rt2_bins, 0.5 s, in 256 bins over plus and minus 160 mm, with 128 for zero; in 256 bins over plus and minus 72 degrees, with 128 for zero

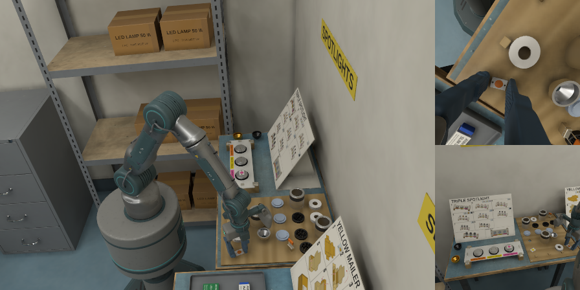R 416 -243 13, 3 2 -100, 95 32 3, 35. Base. Camera 389 -1159 1183, -2 80 -60, 99 -5 -10

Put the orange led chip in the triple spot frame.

0 108 123 128 128 128 102 155 128 128 128
